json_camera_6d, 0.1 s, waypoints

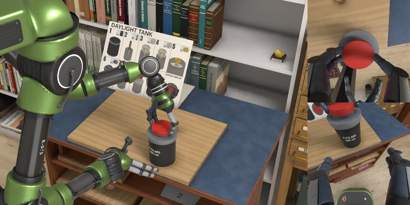R -53 205 1725, 58 17 80, 69 42 -59, 126, tips 0 -75 145, 12 74 146, -12 74 147. L 32 86 1803, 0 80 60, 71 42 -56, 67, tips 0 41 145, 12 -42 146, -12 -42 146. Camera 1313, -1 -81 -59
{"right": {"position": [-0.053, 0.205, 1.725], "rotation": [0.439, -0.889, -0.128, 0.690, 0.425, -0.586], "gripper": 0.126, "thumb": [0.000, -0.075, 0.145], "index": [0.012, 0.074, 0.146], "middle": [-0.012, 0.074, 0.147]}, "left": {"position": [0.032, 0.086, 1.803], "rotation": [0.702, -0.427, 0.570, 0.713, 0.419, -0.563], "gripper": 0.067, "thumb": [0.000, 0.041, 0.145], "index": [0.012, -0.042, 0.146], "middle": [-0.012, -0.042, 0.146]}}

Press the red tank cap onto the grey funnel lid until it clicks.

{"right": {"position": [-0.053, 0.206, 1.725], "rotation": [0.435, -0.891, -0.130, 0.691, 0.423, -0.585], "gripper": 0.126, "thumb": [0.000, -0.075, 0.145], "index": [0.012, 0.074, 0.147], "middle": [-0.012, 0.074, 0.147]}, "left": {"position": [0.032, 0.087, 1.803], "rotation": [0.701, -0.430, 0.568, 0.713, 0.415, -0.565], "gripper": 0.055, "thumb": [0.000, 0.042, 0.145], "index": [0.012, -0.042, 0.147], "middle": [-0.012, -0.042, 0.147]}}
